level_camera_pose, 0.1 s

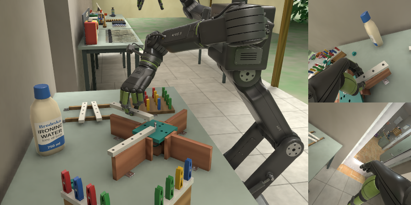R -17 81 1536, 0 100 0, -100 0 -8, 96, tips 15 -12 123, 21 106 124, 4 106 125, -13 107 122, -28 104 102. L -68 349 801, -2 100 0, 62 1 79, 15, tips 15 -31 124, 24 -61 126, 6 -61 125, -10 -43 56, -22 -42 51. Base. Camera 464, 0 38 93, 100 0 0
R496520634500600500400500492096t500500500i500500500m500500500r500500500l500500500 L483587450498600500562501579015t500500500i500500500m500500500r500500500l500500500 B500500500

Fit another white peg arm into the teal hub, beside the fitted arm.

L483588451498600500561501579000t501486496i499508498m500505497
